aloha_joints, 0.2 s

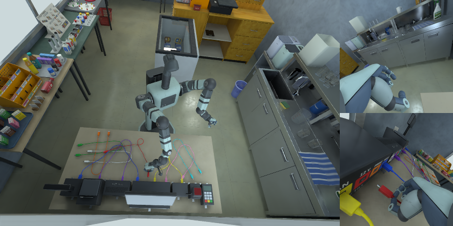R joints 112 -7 -10 78 35 -42 108, 532 -371 36, 20 -14 -97, -57 -82 0, 0, tips 14 31 91, 16 45 92, 6 38 54, -8 36 47. L joints 142 9 19 129 58 4 100, 458 308 133, 42 -1 -91, 0 -100 1, 22, tips 14 -15 91, 13 -63 92, 6 -36 63, -8 -34 55. Torso joints 689. Base. Camera 795 -494 1336, -43 35 -83, 48 87 12
[2.486, 0.152, 0.335, 2.247, 1.009, 0.075, 1.738, 0.27, 0.014, -0.015, 0.091, 0.013, -0.063, 0.092, 0.006, -0.036, 0.063, -0.008, -0.034, 0.055, 1.962, -0.119, -0.172, 1.364, 0.619, -0.732, 1.884, 0.00, 0.014, 0.031, 0.091, 0.016, 0.045, 0.092, 0.006, 0.038, 0.054, -0.008, 0.036, 0.047, 0.689, 0.000, 0.000, 0.000]

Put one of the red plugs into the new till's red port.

[2.485, 0.152, 0.335, 2.246, 1.009, 0.074, 1.737, 0.27, 0.014, -0.015, 0.091, 0.013, -0.063, 0.092, 0.006, -0.036, 0.063, -0.008, -0.033, 0.055, 1.926, -0.124, -0.199, 1.277, 0.618, -0.805, 1.847, 0.00, 0.016, 0.037, 0.088, 0.017, 0.041, 0.090, 0.006, 0.038, 0.054, -0.008, 0.036, 0.047, 0.689, 0.000, 0.000, 0.000]
